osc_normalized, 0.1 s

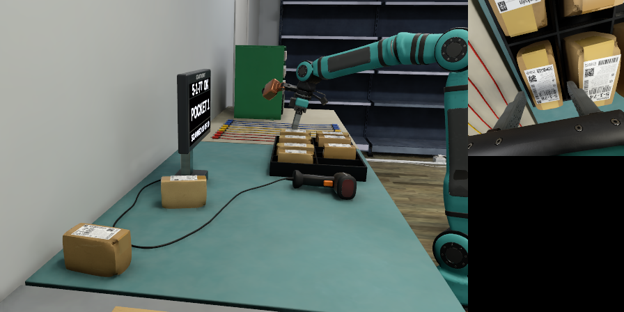R 702 -200 916, 19 7 -98, -36 93 0, 71. Camera 143 1335 1219, 46 -85 -26, -88 -48 2

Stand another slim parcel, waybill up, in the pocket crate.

[-0.047, 0.122, 0.032, 0.007, -0.006, -0.007, -0.35]
